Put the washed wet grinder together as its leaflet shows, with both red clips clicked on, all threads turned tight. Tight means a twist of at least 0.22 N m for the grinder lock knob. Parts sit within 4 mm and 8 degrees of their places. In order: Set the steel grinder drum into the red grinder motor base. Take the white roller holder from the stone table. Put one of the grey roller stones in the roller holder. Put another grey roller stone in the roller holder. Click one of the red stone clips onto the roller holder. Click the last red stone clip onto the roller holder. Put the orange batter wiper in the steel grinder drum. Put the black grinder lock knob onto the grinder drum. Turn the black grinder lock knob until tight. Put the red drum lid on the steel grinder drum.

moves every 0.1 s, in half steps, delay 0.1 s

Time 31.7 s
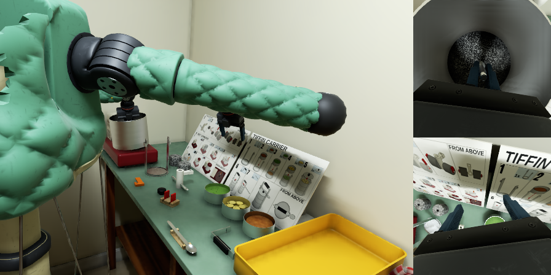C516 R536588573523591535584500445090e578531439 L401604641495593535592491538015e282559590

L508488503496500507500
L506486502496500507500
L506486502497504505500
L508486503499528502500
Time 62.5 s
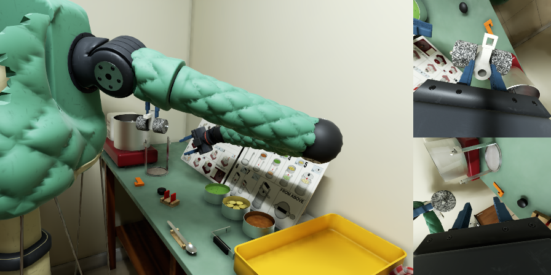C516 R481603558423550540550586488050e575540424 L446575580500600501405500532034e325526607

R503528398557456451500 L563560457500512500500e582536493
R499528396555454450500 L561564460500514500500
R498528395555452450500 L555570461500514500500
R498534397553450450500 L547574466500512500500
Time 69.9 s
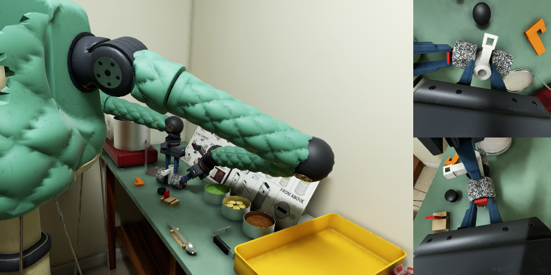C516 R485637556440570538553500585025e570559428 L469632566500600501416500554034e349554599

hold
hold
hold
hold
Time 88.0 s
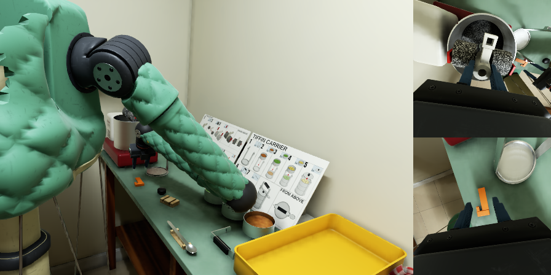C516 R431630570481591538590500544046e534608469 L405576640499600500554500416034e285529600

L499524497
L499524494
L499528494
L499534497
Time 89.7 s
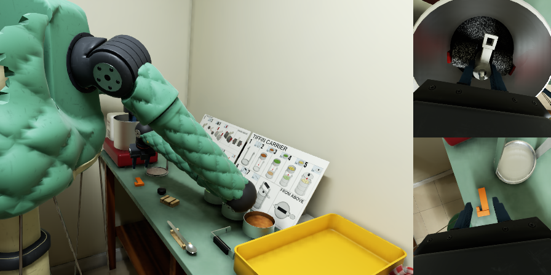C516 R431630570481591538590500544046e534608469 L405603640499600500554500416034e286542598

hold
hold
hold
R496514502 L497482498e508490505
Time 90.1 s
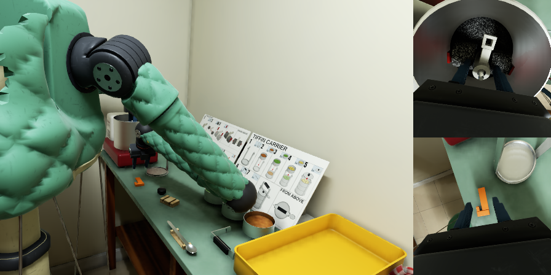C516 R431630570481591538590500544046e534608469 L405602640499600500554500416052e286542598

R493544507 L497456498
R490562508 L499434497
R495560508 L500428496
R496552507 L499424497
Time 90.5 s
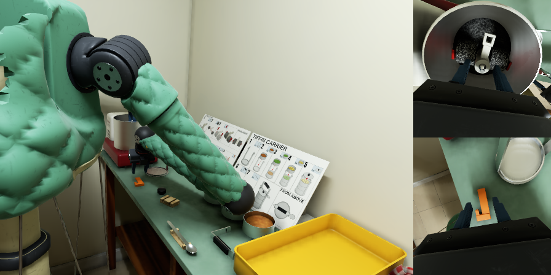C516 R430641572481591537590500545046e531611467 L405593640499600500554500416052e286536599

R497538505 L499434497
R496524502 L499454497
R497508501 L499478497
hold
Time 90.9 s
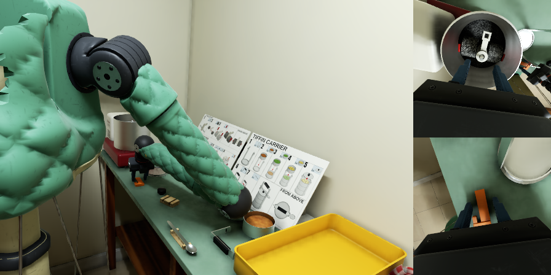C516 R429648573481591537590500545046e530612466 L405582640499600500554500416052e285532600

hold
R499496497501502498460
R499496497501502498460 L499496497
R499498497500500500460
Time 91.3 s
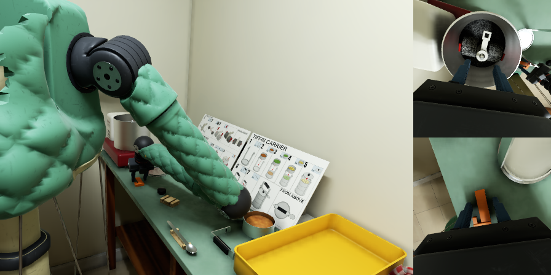C516 R429648573482591538590499544030e530613466 L405581640499600500554500416052e286532600

R500498500502500501470
hold
R499498497500500500500
hold
hold
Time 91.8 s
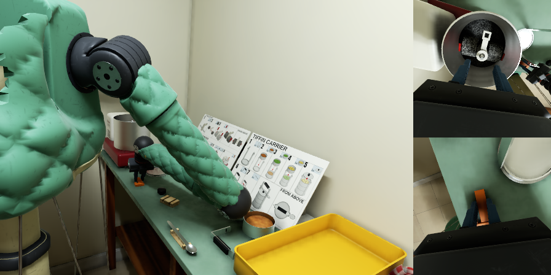C516 R429648573482591538590500544021e530613466 L405581640499600500554500416052e286532600

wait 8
R508472503494506506500 L506462490506522502488
R517444506487516513500 L516432479515544502500
R536428513472534525500 L534442453518554502500
R552428519460548534500 L550476428518554502500
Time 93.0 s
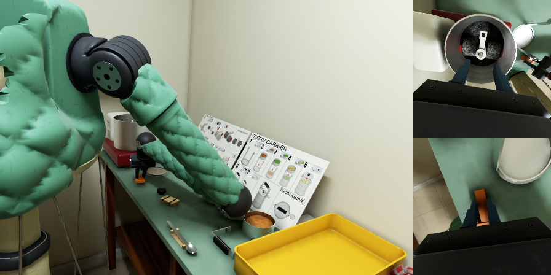C516 R432641574478592533593509535021e531611467 L407573637499600507536507407040e287526601

R559426523452554536500 L561494418517554499500
R559424526448556534500 L561502418517556496500
R561424527445558527500 L560506415518556495500
R559424526442554520500e499480558 L559508417517554492500e529506506
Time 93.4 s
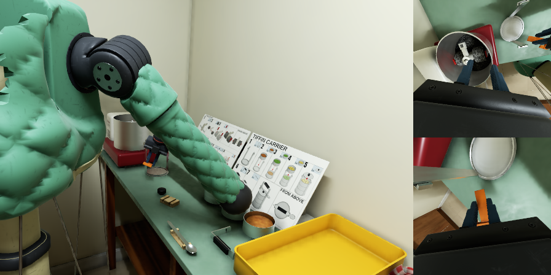C516 R445625580463592511592538487021e530610473 L421572620506598519495520402040e292526602

R558422525439554518500e536440570 L560508415515556491500
R558422525439552514500e560414571 L560508415514554490500
R557428522443548509500e563404565 L562512413513554487500
R550436518447540505500e557406555 L564512413511556486500
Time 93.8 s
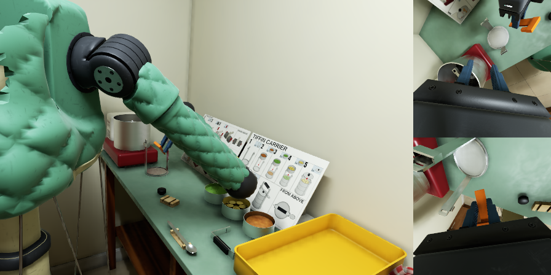C516 R458609585452587487572531437021e541594486 L434575602522594525459532415040e298528604

R529458511467524503500e533436537 L565514411510556485500
R506484502490508501500 L563518419508554484500
R497496498 L556528438508550484500
L546536460504542486500
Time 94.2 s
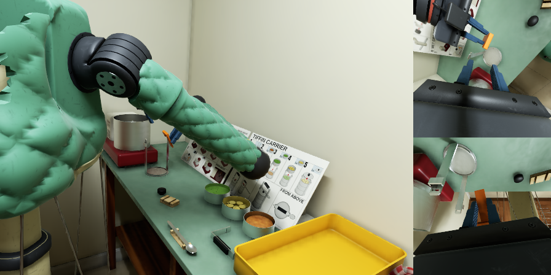C516 R463602587448582478561518422021e546586489 L449579585541589519432544441040e305535604

L527526484501526491500
hold
hold
hold
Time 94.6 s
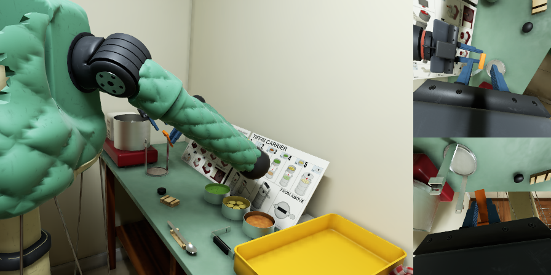C516 R463603588448583478561518423021e546586489 L454584582548587513426548453040e305538603

hold
hold
L496498500
R496496500
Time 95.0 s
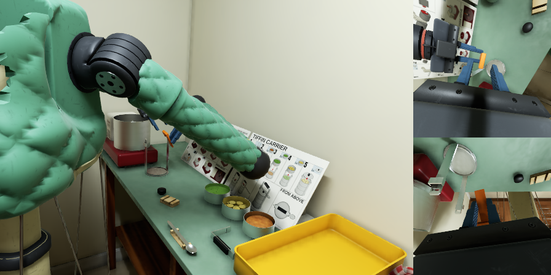C516 R463603587448583478561518423021e546586489 L454584581548587513426548453040e305538603

L496496500
hold
R497498498
hold
L501506498
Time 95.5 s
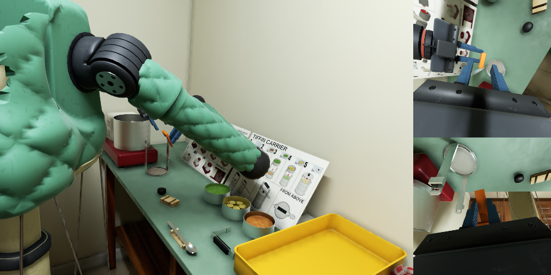C516 R463603587448583478561518423021e546586489 L454584582548587513426548453040e305538603

L508520498503500499500
L514528497
L514524500503500499500
L512522500
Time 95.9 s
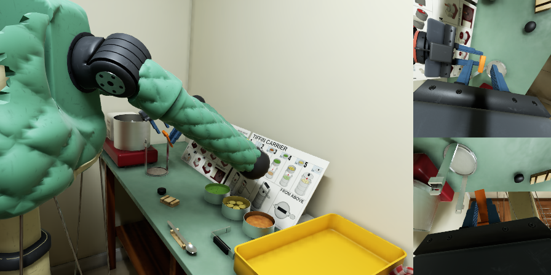C516 R463603588448583478561518423021e546586489 L457589582548586514426549454040e308541603

L511520502
L506514502
L501504498
L498500496
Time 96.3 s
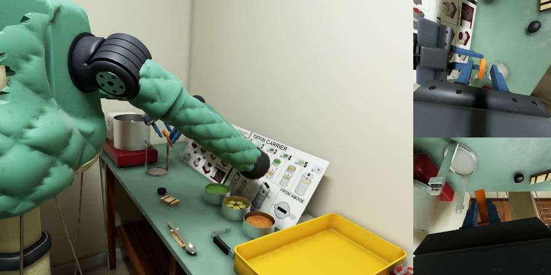C516 R463603588448583478561518423021e546586489 L459593582548586515426549454040e309543603

hold
L497498498500500500460
hold
hold
hold
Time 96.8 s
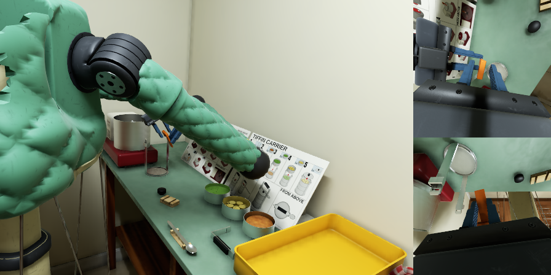C516 R463603587448583478561518423021e546586489 L459593582548586515426549454013e309543603

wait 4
R498496499500500500523
hold
hold
hold
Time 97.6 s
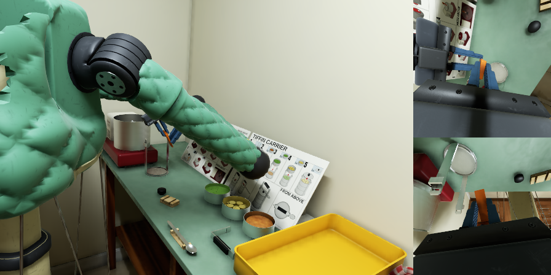C516 R463603588448583478561518423039e546586489 L459593582548586515426549454011e309543603

hold
hold
R506482502
R524454508
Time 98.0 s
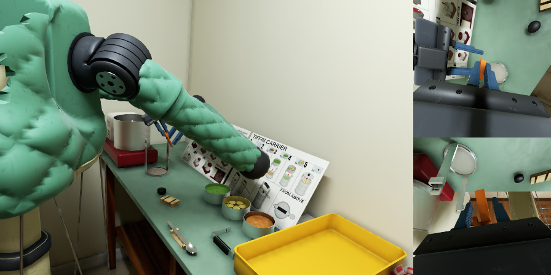C516 R464601588448583478561518423044e546586490 L459593582548586515426549454011e309543603

R538442503500500500516e525458513 L498496499
R545450486
R544466464509484501500
R540484447528458504500
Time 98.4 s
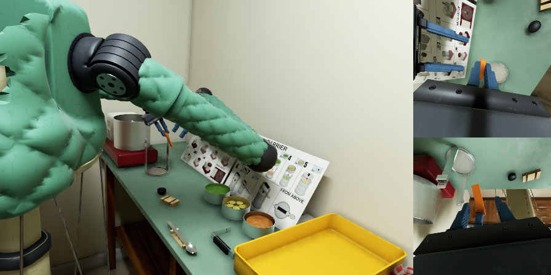C516 R473592585449583478564520426060e553578486 L459593582548586515426549454011e310543603

R533498440543434506500 L478484491496490500500
R517508442547424504500 L446462480487472499500
R505514447547420504500 L421444479478458498500e442492492
R494520449545418504500 L412438485475452498500
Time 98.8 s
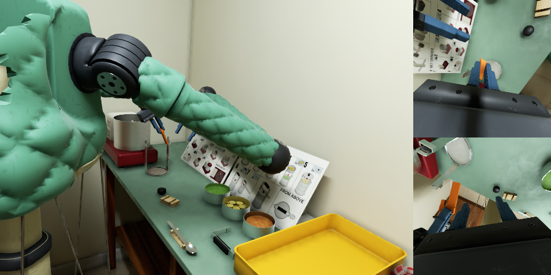C516 R478594573457588482589540480060e559574475 L449586579546587515437545437011e301542601

R488524452543416503500 L420438511477450500500
R482528453541412502500 L434442546477450500500
R480528457539414501500 L452448576478450498500
R476530459538412500500 L465454594478448498500
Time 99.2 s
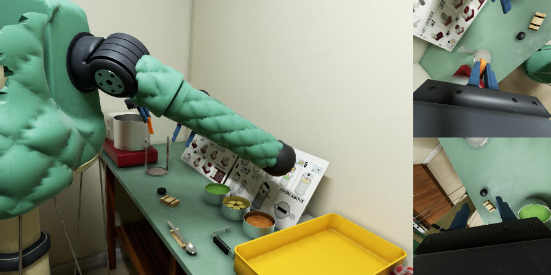C516 R475600563466593485579537549060e561574468 L435574588542589516466532411011e289539599

R473530460536410499500 L474460597479448499500e488482500
R472528461532410499500 L480464599482450498500e496482502
R470530462530408498500 L483464605482448498500
R468532461528408496500 L482470604482448498500
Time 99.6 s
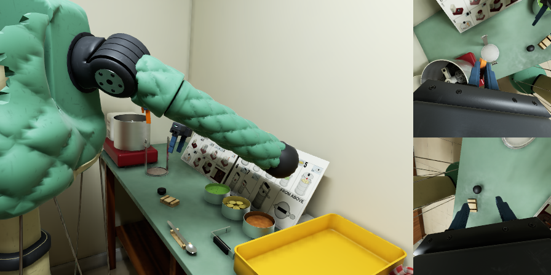C516 R470607555476596489528518594060e562573465 L431566610536592517504517402011e286535599

R469532464527410495500 L484474601483448497500
R470532465524406496500 L482476604483446497500
R474534467520406494500 L477488597485450498500
R474538467519406493500 L470508585488454497500
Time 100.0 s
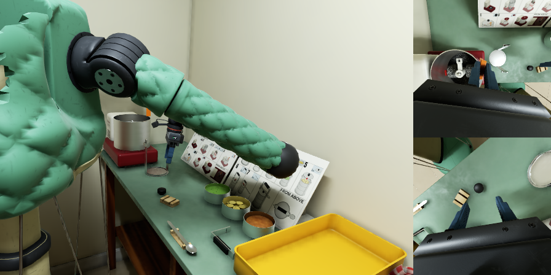C516 R464615548486599493460500592060e562573465 L427562632531593518541504409011e288534600

R478540472517408492500 L472514556492468497500
R482544477514408490500 L483506523498486499500
R491548485511410490500
R495550492509412489500
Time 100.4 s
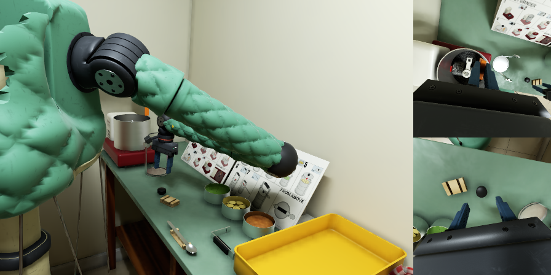C516 R460625543496600498411497545060e562573466 L424565640529594519554500416011e287535599

R501536498505434492500 L499498497500500500500
R500516500502466497500
R498502499501492498500
hold
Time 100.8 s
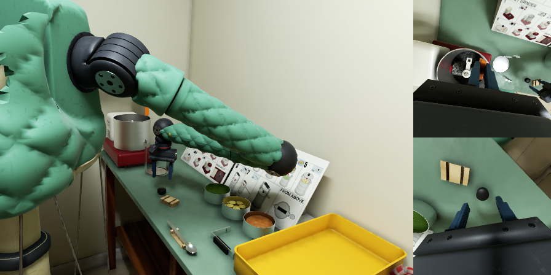C516 R461630543500600500401500515060e561573468 L424565640529594519554500416011e287535599

hold
L484504525
L475516551
L478538550
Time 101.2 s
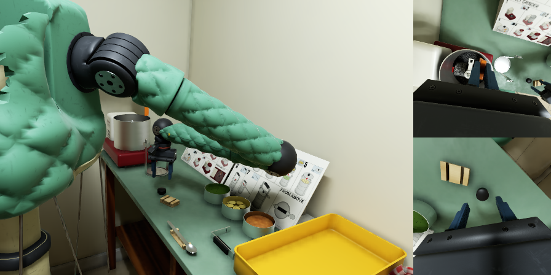C516 R461630543500600500401500516060e561573468 L421567646529594519554500416011e286536599

L488556530
L496568514
L501570506
L503566499e511526497
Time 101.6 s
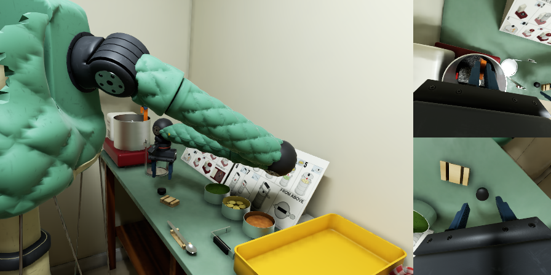C516 R461630543500600500401500516060e561573468 L421581650529594519554500416011e286542597

L499562497500500500500e511526497
L497548498
L497536498
L498526499
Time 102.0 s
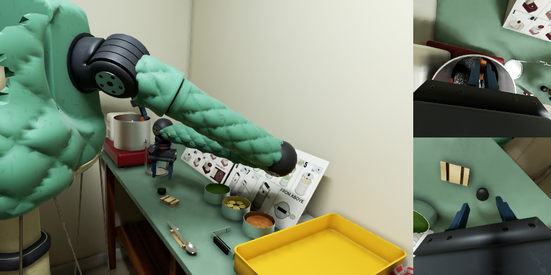C516 R461630543500600500401500516060e561573468 L421592650529594519554500416011e286546596

L498524499
L498514499
hold
hold
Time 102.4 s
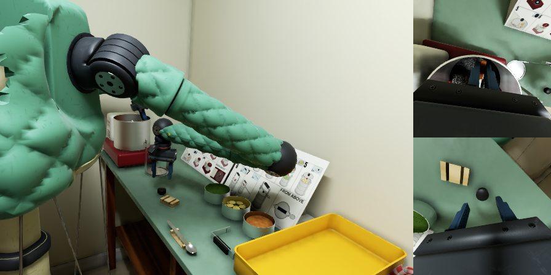C516 R461630543500600500401500516060e561573468 L421596650529594519554500416011e286548596

hold
hold
L497496498500500500521
hold
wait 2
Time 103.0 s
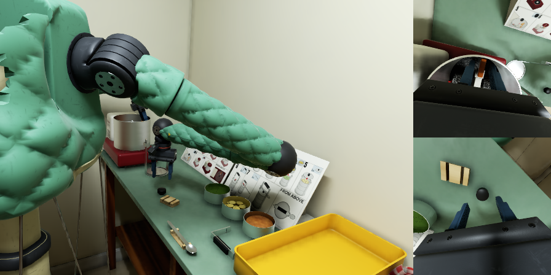C516 R461630543500600500401500516060e561573468 L421596650529594519554500416032e286548596

R497514501 L497480498
R498544503 L493452496
R499562502 L492432495
R500560500 L491426492
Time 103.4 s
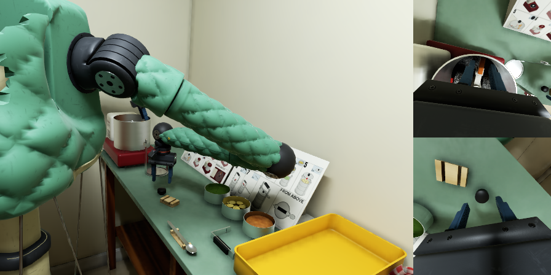C516 R461639544500600499401500516060e560576467 L420588650529594519554500416032e285544597

R498548499 L491428492
R498538499 L492432495
R498524499 L493452496
L495474497
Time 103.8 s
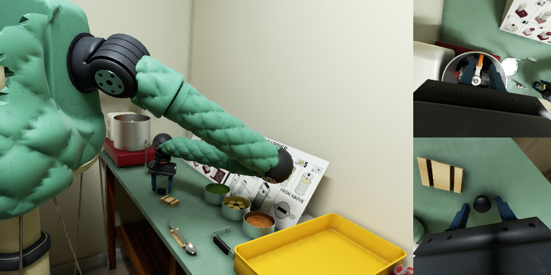C516 R461648544500600500401500516060e559579466 L419574649529594519554500416032e284539598

hold
hold
R497496498500500500460
R497498498500500500460
R498498499500500500460
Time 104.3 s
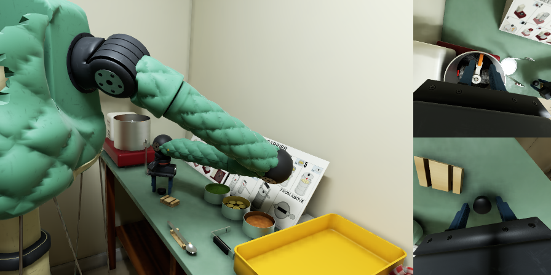C516 R461648544500600500401500516052e559579466 L419574649529594519554500416032e284538598

R498498499500500500460
hold
hold
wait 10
R498464499500498500500 L462492485500490500500
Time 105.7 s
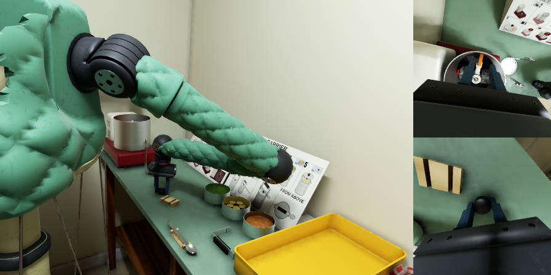C516 R461648544500600500401500516036e559579466 L419574649529594519554500416032e284538598

R498430499500494500500 L425488472501482498500
R497406498501492498500 L405490464502478497500
R495396497500488500500 L401498462501478498500
R498392499498486499500e510470525 L403502463500478500500e423496461
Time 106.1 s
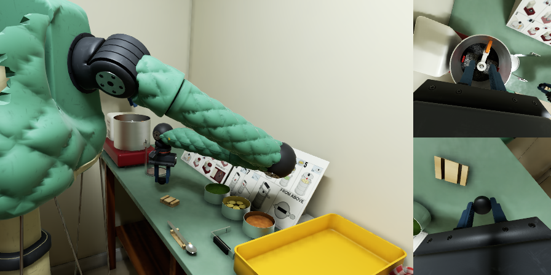C516 R461630544500600500400500510036e562572469 L401573642527593524566500425032e267538590

R497392505498486499500 L403506463500478500500e419494456
R488398519500486500500 L403506463501478498500
R480400535500486500500 L401506462501478498500
R469412549498486499500 L403504463500478500500
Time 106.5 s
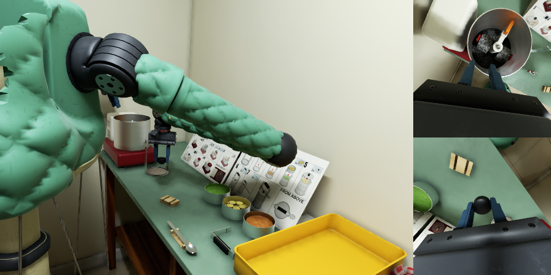C516 R459610547500600500400500500036e563568474 L383574635524593529577500436032e252537582

R462422561498486499500 L403504463500478500500
R458432570500486500500 L403504463501478498500
R454438577500486500500 L402506460501476498500
R453446579500486500500 L405504459502478501500e432476436
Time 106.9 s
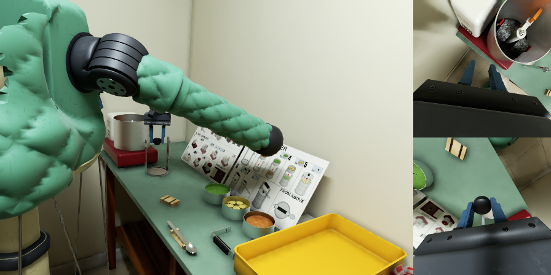C516 R449593563500600499401500488036e554566499 L359576626519592533588499452032e230534564

R452452581500486500500 L407504460502478501500
R452456583502486501500 L405502459501478498500
R451460585502486501500e455448597 L403504458501478498500
R451462585502486501500e467406597 L405504459502478501500
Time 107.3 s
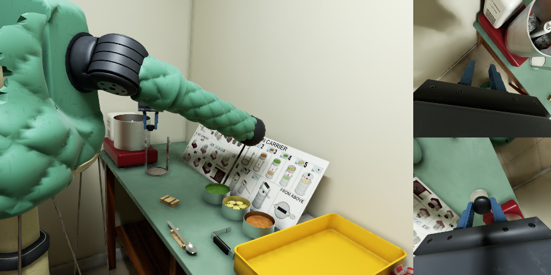C516 R438584582500600499403500478036e543560520 L338577618514592537594499467032e215527546

R451462585502486501500e467390593 L409504461502478501500
R450466587502486501500e456414586 L414502465502478501500
R451468585502488501500e448426578 L426502468500482500500
R453470586502488501500e440442573 L458500481500490500500
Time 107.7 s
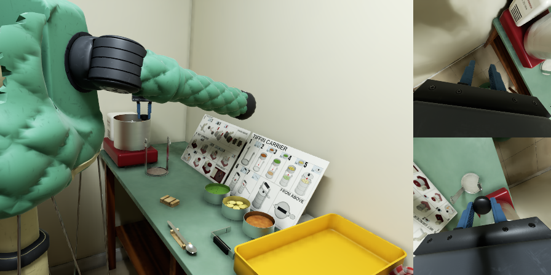C516 R427577601500600499405500468036e535540538 L319579611508591540598500482032e204518528

R452470588502486501500
R451476590500486500500 L502498497
R449478588500486500500
R447482587502486501500
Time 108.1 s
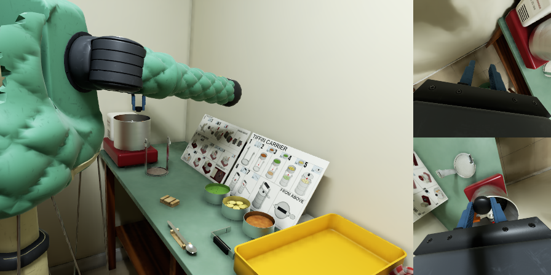C516 R416572621501600498409500458036e520533552 L317579610507591540599500483032e203517527

R447488587504486500500
R453510579503486499500
R461538565502486501500
R479566537502486501500
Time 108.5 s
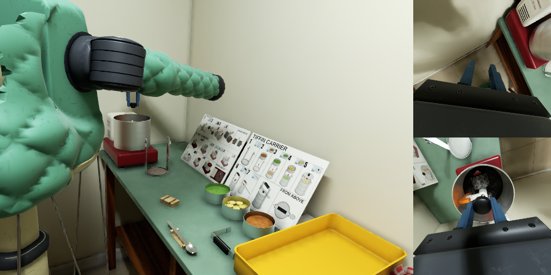C516 R405574638501600499414500449036e505531561 L317579610507591540599500483032e203517527

R495580511502488501500
R505556496502492501500
hold
R502498497
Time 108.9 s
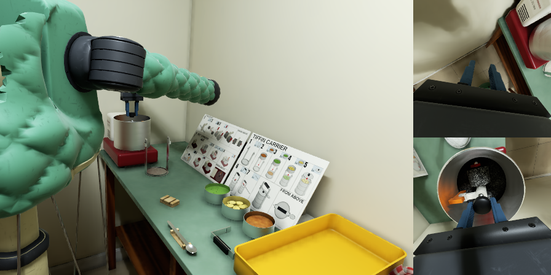C516 R404586640500600499418500443036e504536561 L317579610507591540599500483032e203517527

hold
hold
hold
R504498498 L506498499
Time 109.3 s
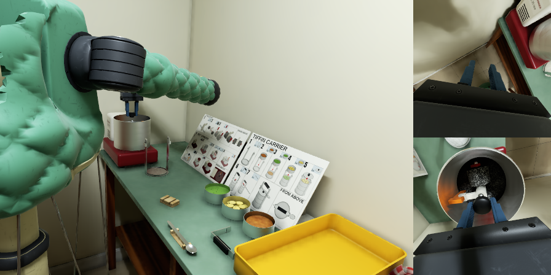C516 R404586640500600499418500443036e503536561 L317579610507591540599500483032e203517527

R507498497
L507496497
hold
hold
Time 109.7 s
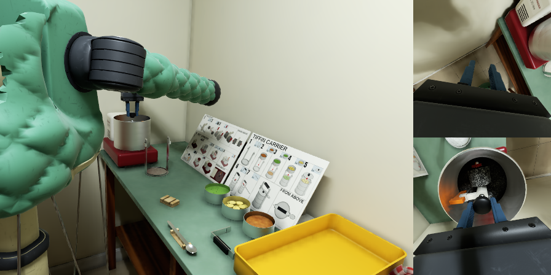C516 R405586640500600499417500444036e504536561 L318579610507591540599500483032e204518527

hold
R502512497
R502526497500502500500
R502528497
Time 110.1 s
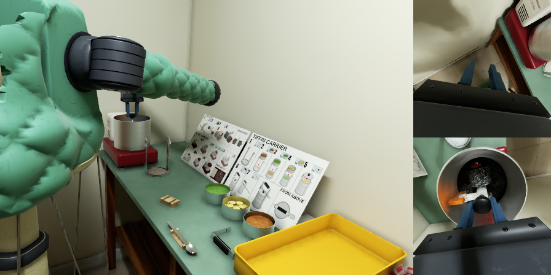C516 R405589640500600499417500444036e504538560 L317579610507591540599500483032e204518527

R501520498500508500500
R502510497501544498500
R500502496501582498500e483528501
R500500496500604500500
